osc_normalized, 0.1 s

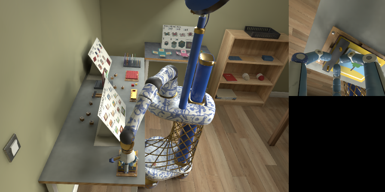R 218 592 32, -2 -1 -100, 16 -99 1, 21, tips 0 -23 133, 12 9 132, -16 9 132. Base. Camera 67 1292 1060, 10 -80 -59, -98 -17 7

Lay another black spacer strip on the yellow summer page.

[0.000, 0.000, 0.000, 0.000, 0.000, 0.000, 0.91, 0.000, 0.000, 0.000, 0.007, 0.002, 0.001, 0.000, 0.000, 0.000, 0.000, 0.000, 0.000]
